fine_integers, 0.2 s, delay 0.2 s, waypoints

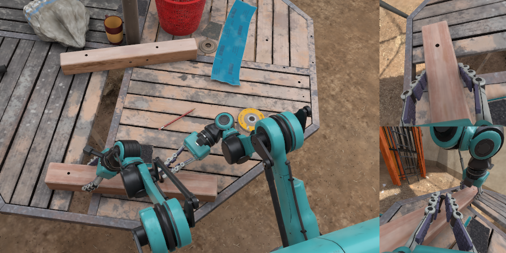R 515 -69 125, 0 98 -21, 100 1 6, 13. L 680 129 57, 38 43 -82, 75 -67 0, 74. Camera 77 251 1307, 38 -36 -85, -62 -79 5
51503,-6937,12471,-13302,-14087,-11456,1340,67975,12894,5686,-25392,-11375,-8012,7449

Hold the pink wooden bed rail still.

51591,-6917,8904,-13337,-14148,-11361,20,68005,12873,5625,-25439,-11425,-7985,5968
